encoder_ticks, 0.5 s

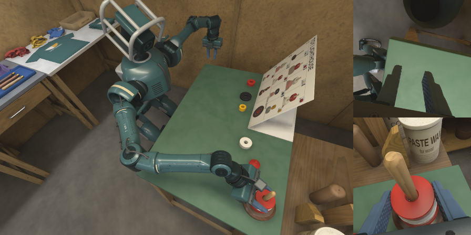R joints 93 47 -83 67 -112 53 26, 721 -357 886, 77 -1 -64, -1 -100 0, 58. L joints 147 88 -118 131 111 -111 -44, 279 351 882, -1 1 -100, 100 0 -1, 32. Torso joints 184. Base. Camera 582 -551 1506, -37 49 -79, 88 46 -13
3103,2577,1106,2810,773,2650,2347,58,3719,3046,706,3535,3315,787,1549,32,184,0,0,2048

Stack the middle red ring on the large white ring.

3110,2581,1075,2815,781,2631,2359,52,3721,3044,707,3533,3318,786,1549,32,183,0,0,2048
